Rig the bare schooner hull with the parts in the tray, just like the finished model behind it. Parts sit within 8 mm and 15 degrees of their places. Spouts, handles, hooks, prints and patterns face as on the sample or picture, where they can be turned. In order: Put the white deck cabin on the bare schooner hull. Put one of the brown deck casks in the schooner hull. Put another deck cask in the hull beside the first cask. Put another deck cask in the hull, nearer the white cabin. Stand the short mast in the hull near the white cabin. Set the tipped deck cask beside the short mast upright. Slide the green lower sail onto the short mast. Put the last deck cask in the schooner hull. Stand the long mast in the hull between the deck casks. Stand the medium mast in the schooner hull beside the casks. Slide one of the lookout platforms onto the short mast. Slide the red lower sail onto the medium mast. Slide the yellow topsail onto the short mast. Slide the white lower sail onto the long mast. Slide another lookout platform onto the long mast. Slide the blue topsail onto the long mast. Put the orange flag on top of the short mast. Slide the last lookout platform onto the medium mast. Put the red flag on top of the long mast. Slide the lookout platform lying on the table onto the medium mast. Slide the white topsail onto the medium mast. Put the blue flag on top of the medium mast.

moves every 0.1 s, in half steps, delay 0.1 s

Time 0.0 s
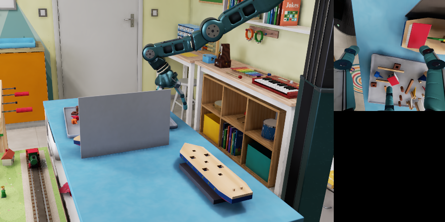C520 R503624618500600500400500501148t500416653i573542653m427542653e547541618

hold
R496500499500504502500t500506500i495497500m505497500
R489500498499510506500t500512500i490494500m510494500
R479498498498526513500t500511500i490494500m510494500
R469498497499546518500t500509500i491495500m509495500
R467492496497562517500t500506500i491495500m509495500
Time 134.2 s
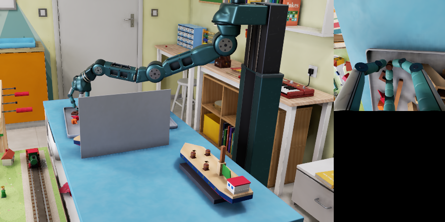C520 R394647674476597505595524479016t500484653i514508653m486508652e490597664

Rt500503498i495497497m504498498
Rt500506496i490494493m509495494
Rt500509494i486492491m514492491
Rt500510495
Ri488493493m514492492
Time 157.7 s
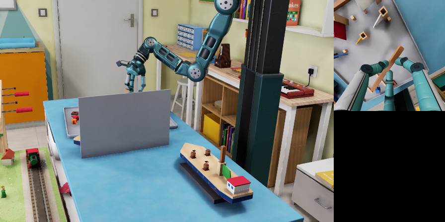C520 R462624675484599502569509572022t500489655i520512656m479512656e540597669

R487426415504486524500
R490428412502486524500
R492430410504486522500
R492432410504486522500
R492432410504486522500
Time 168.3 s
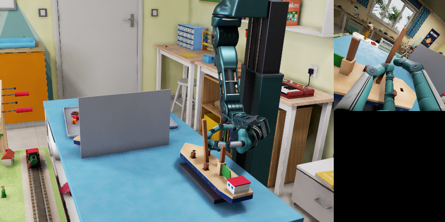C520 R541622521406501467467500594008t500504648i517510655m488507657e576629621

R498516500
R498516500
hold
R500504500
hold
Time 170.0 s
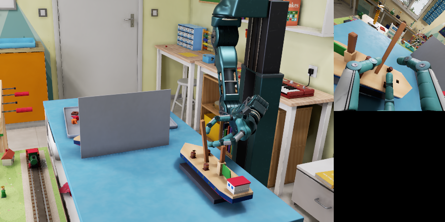C520 R542621525414537465461495592043t500470653i526515652m474515653e575628619

R488488500537486434500
R488488500539488432500
R488490500539488434500
R486490499537488434500
R486492499534488439500
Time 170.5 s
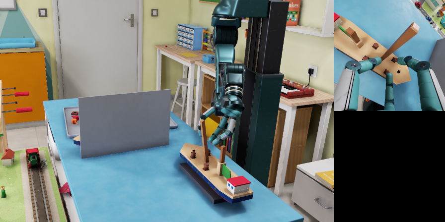C520 R540619525454586478447494584044t500470652i526515653m474515653e562614600

R485492497530490444500
R489496494524492455500
R490498490518494466500
R491500481509496482500
R489500475
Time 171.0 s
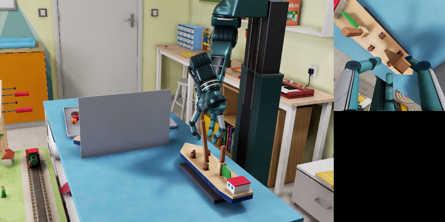C520 R538618524497600499438499579044t500470652i526515653m474515653e545598590

R489502472
R489502472
R492504477
R493502485
hold
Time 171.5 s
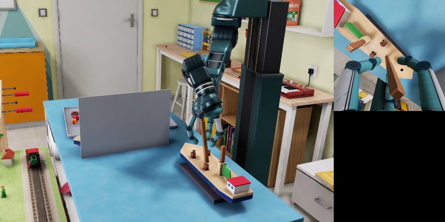C520 R535618518500600500438499578044t500470652i526515653m474515653e543591587

R500500498500500500500
R500500500
hold
Rt500502500i497499500m503499500
R500502502t500508500i493496500m507496500
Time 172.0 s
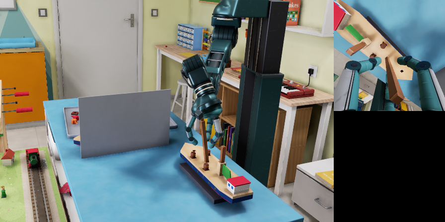C520 R534618517500600500438500578044t500470652i526515653m474515653e543590587

Rt500512500i490494500m511494500
R500504500t500512500i489494500m511494500
Rt500509500m508495500
R500504500t500504499i494497498m505497498
Rt500506497i491495495m509495495
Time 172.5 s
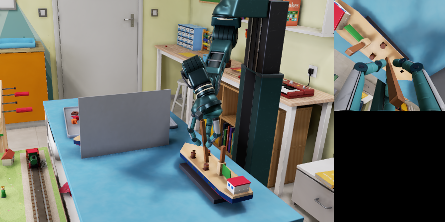C520 R534619517500600500438499578015t500485652i514508653m486508653e543590587

R500504500t500507496i490494494m511494493
R502502500t500503499i496497498m506496497
R502500502t500503499
R505500503
R507502505
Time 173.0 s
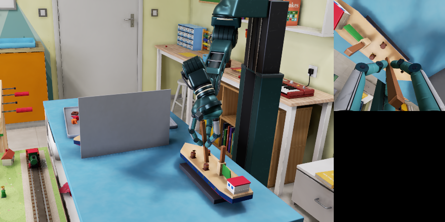C520 R535620517500600500438500578010t500486651i511506651m488507651e543590587

R510502508
R510504510
R510504510t500504498i495497498m506496497
R510504508t500505497i494497497m507496496
R507504507t500506497i493496496m508495496
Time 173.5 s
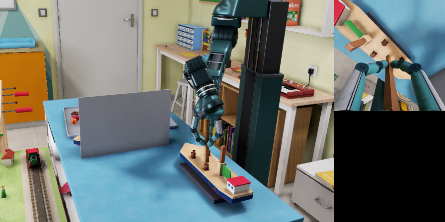C520 R537620519500600500438500578010t500486651i510506651m488507651e544593588

R505504505i494496496
R503504506
hold
hold
R500502500
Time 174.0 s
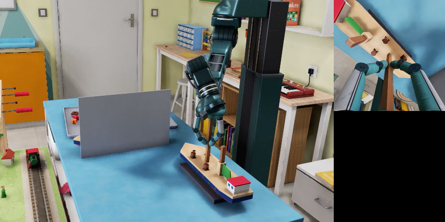C520 R538620520500600500438500578009t500487651i510506650m488507651e545595589

hold
R500504500
R500508500
R498512500i495497498m508494496
R498518500i496497498m508494496
R498520500i496497498m508494495
R498520500500502500500i497497498m507494495
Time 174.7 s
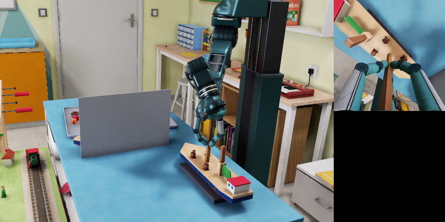C520 R538621520500600500438500578008t500487651i509505650m488507651e545595589

R498518500m507494496
R498522500i498498499m507494496
R498528500i498498499m507493496
R498530500i498498499m507493496
R498532500i498498499m507493496
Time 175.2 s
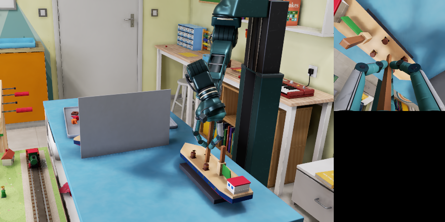C520 R538623520499600499438501579008t500487651i509505649m488507651e545597590

Rt500506497i498498499m507493496
Ri498498499m507493496
Ri498498499m506493496
Ri498498499m506493496
Rt500505497i499498499m505494497
R498512500t500502499i500499500m502498499
R498502500t500499500i501500500m499500500
R500494498t500499500i501501500m499501500
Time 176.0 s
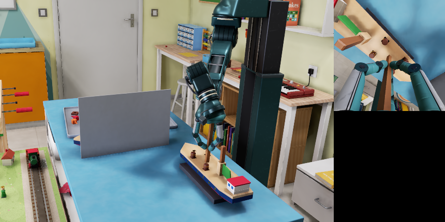C520 R538624520500600499438500579009t500486651i509505650m488507651e545597590

R500484500t500499500i502501500m498501500
R500472500t500498500i502501500m498501500
R500464500t500496500i503502500m497502500
R498474500t500497500i504502500m498501500
Rt500497501i505503502m497502501
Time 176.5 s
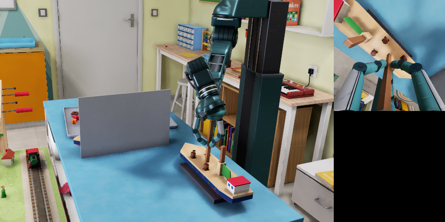C520 R538620520500600500438500579015t500482651i511507650m485509651e545595589

Rt500498501i505503502
Rt500498501i505503502m497502501
Rt500498500
hold
R502500502t500499500
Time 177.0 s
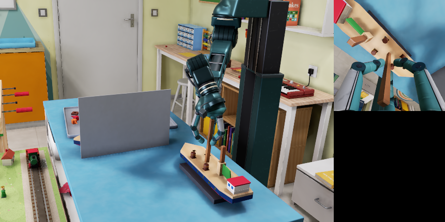C520 R538618520500600500438500579026t500478652i518511652m481511652e545594588

hold
hold
hold
R498510500t500505500i496498500m504498500
R498520502t500510500i492495500m508495500
R496526503t500503499i496498499m504498499
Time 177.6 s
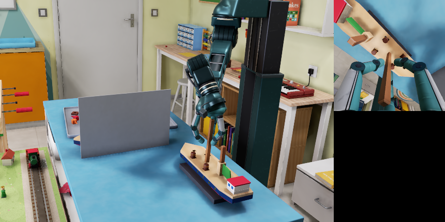C520 R538619520500600500438500579026t500479652i518510652m482511652e545594589

R496522501t500501500i499500500m501500500
R496518501t500503500i497498500m503498500
R500516500t500503499i497498499m503498499
R500516500t500505498i493496497m507496497
R500516502t500506497i493496496m508495496
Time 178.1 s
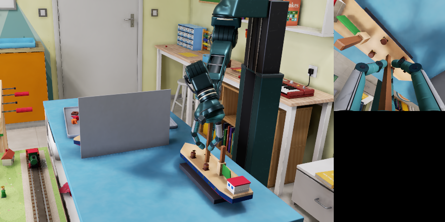C520 R538624521500600500438500579012t500485652i511506651m487507652e545597590

R500520502t500506497i494496496m509495495
R500526500t500506497
R500530500
R500532500
R500534500
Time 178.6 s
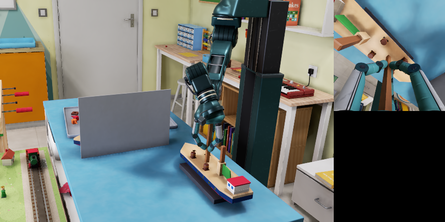C520 R538625521500600499438501579007t500486651i508504649m488507651e545598591

R500534500
R500532500
R500532500
hold
hold
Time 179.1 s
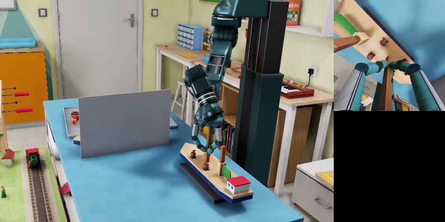C520 R537627521500600498438501579007t500486651i507504649m488507651e545599591

Rt500503499i498499499m504498498
Rt500499500i500500501m501500500
Ri501501500m499500500
Rt500498500i502501500m499501500
Rt500498500m498501500
Rt500497500i503502500
Rm498501499
hold
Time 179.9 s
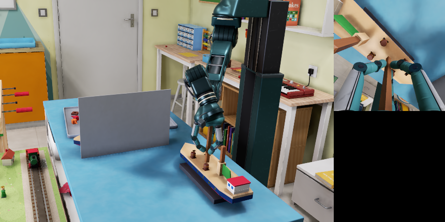C520 R538627520500600498438501579015t500482651i510506649m485509652e545599591

hold
Rt500498501i504502502m498501501
R500524502i505503502
R500508502i505503502m498501501
R500480502t500499500
R500442500t500499500i503502501
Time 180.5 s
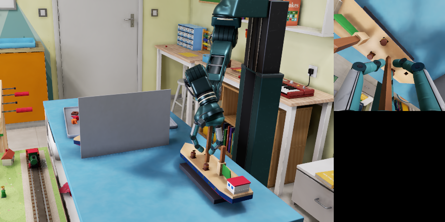C520 R538626521500600500438500579023t500480652i516509651m482510652e545598591

R500406500t500499500i502501501
R500384502
R491388508500502500500
R474398515500508500500
R448418528500518500500
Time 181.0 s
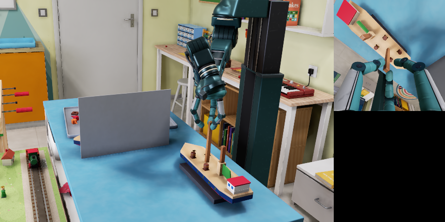C520 R535600522500600500440500580025t500479652i518511652m482510652e542584585

R424440542500528500500
R406458552500534498500
R400466553498534498500
R397468549496536501500
R397470549496536501500
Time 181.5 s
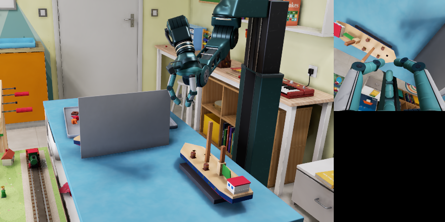C520 R515589533500600498462502592025t500479652i518511652m482510652e531581588

R399474551496534501500
R400474555496534501500
R401480559498532500500
R402484564500532500500
R407490568502532500500
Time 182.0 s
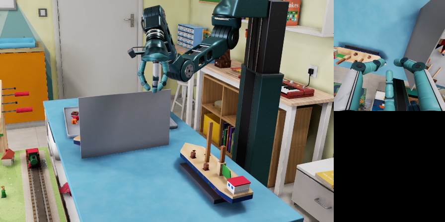C520 R489582547499600495491505600025t500479652i518511652m482510652e516578597

R409496571502530500500
R412502577502530500500
R417510582504530499500
R422516585504530499500
R424522587506530499500
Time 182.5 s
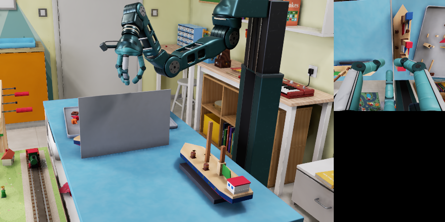C520 R467582566499600497519503598025t500479652i518511652m482510652e503577609

R426526586504530499500
R426530586502530500500
R428534586502532500500
R430538586502532500500
R434542585500532500500
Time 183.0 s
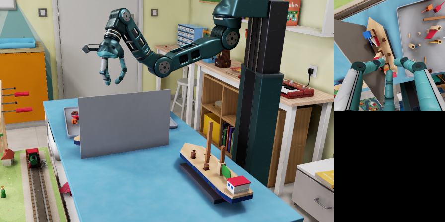C520 R448590589500600500545500589025t500479652i518511652m482510652e496581623

R438548586500532502500
R440552586500532502500
R443554588500532502500
R447556587500532500500
R451558586500532500500
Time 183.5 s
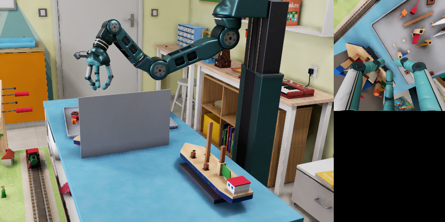C520 R432603611500600500569500573025t500479652i518511652m482510652e493587637

R451558586500532502500
R451560588500532502500
R453562588500530500500
R455562589500532500500
R457562589500532502500
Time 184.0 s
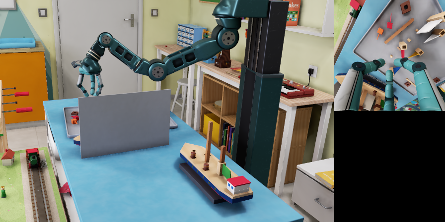C520 R419618634501600499586500551025t500479652i518511652m482510652e492592649

R457562587500532502500
R460564584502530502500
R462564580502528502500
R471560564500524502500
R481552542500516502500
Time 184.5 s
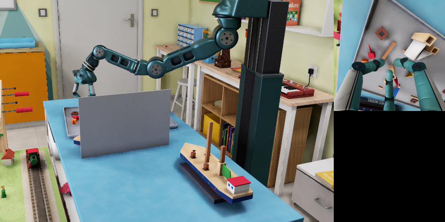C520 R409635656500600500597500526025t500479652i518511652m482510652e491591660

R490536522500510502500
R495516507
hold
hold
hold
hold
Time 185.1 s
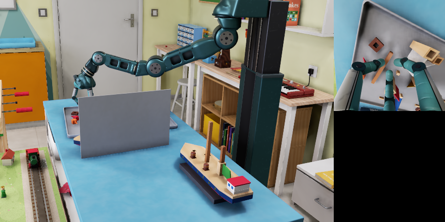C520 R407641660499600500598501519025t500479652i518511652m482510652e491590662

hold
R500500498
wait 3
R500514498
R502528498
R502536498
R500534500
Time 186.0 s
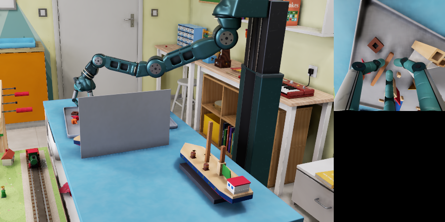C520 R407645660500600500598500519025t500479652i518511652m482510652e491591662

R500528500
R500520500
hold
R500502500
hold
hold
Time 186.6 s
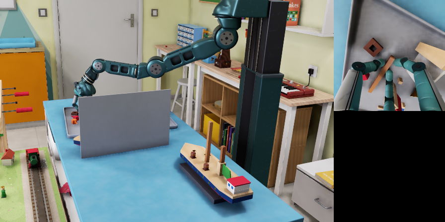C520 R407650660499600500598501520025t500479652i518510652m482510652e491591662

hold
hold
R500502502
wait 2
R500502500t500510502i492495501m508495501
hold
R502504500500500498500t500510502
Rt500512500
Rt500517496i497497499m503498499
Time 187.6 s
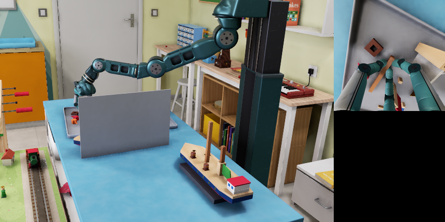C520 R407649660499600500598501520015t500484656i514508654m486508654e491591662

Rt500524489i497497499m502498499
Rt500523487i497497499m502497499
Rt500519489i497497499m502497499
Rt500516489i497497498m503497498
hold
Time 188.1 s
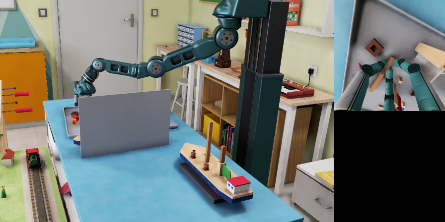C520 R407649660499600500598501520015t500486656i514508655m485508655e491591662

hold
hold
R502506500
R502498500e500490500
R502480500e500474500
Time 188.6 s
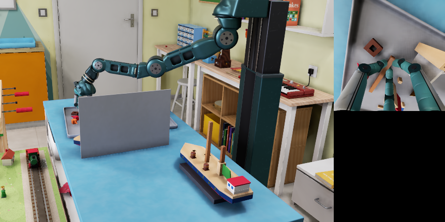C520 R407649660500600500598500520015t500486655i514508654m486508654e491591662

R500460500e500460500
R500446500e500454500
R500444500e500454500
R500452500e500456500
R500466500e500456500
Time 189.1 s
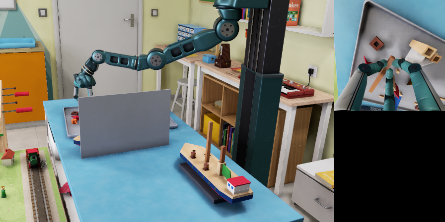C520 R408637660500600500598500520015t500486655i514508655m486508654e491579662

R500484500e500472500
hold
hold
hold
hold
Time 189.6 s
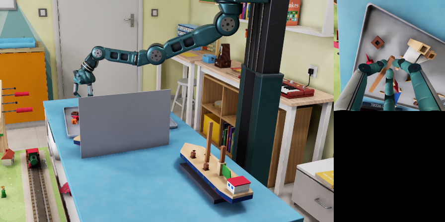C520 R408635660500600500598500520015t500486655i514508655m486508654e491576662

R500478500
R502456498
R502428498
R504412497502498502500
R497394496505492507500
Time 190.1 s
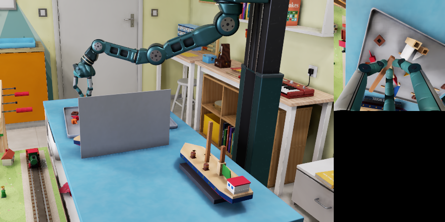C520 R408625660500600500598500520015t500486655i514508655m486508654e491576662

R495386495506488513500
R493382493509484517500
R496384489509482519500
R503386481510482521500
R512386476512480520500
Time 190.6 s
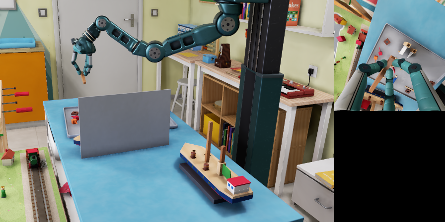C520 R406593657483598507593514534015t500486655i514508655m486508654e489572660

R527392467512480520500
R537398459512480522500
R550410452512480524500
R559420445512478524500
R568432437512478522500
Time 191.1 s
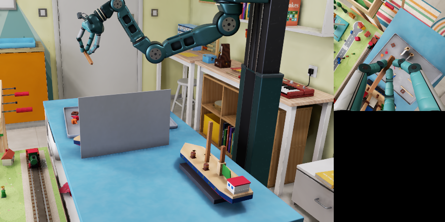C520 R415569648464592512583526550015t500486655i514508655m486508654e489573654

R573440430512478522500
R578454427512478524500
R582462424512478524500
R584472424514478524500
R585478422514478524500
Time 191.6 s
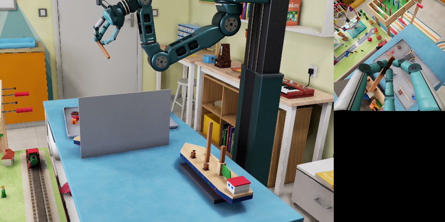C520 R436555628439578512561536570015t500486655i514508655m486508654e496580638

R587490419512478522500
R587496419512478522500
R585502420512478524500
R585508422512478524500
R587514421512478524500
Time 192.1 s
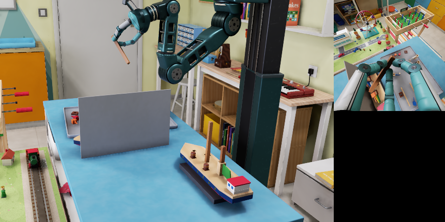C520 R455553609423564507540538583015t500486655i514508655m486508654e508588624

R585518422512478522500
R585524422512478522500
R584530424512480522500
R584534426512480524500
R582536426512480524500
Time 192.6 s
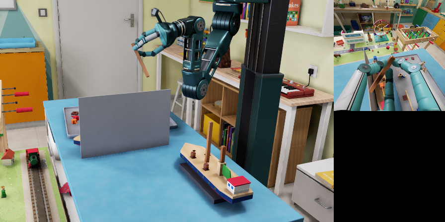C520 R477558589411546498515534593015t500486655i514508655m486508654e533602614

R583538428512480522500
R581542429512480522500
R581546431512478522500
R581548431510478523500
R581548432510480521500
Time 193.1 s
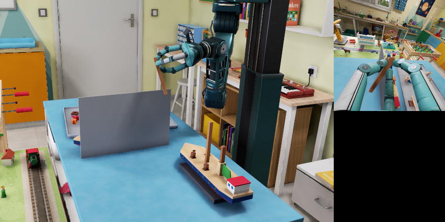C520 R500569568405526483489523597015t500486655i514508655m486508654e560617626

R582552434510480521500
R578556437512480520500
R576562437512480522500
R574566440510480523500
R571572444510480521500
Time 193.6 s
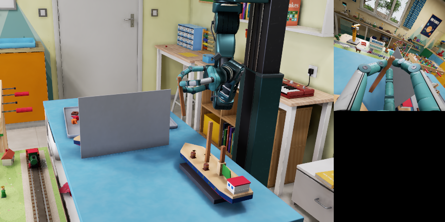C520 R521584551405510469470510595015t500486655i514508655m486508654e568621637

R561578454509484517500
R548584463509486515500
R528574477506490509500
R512556490
R504530497500498500500
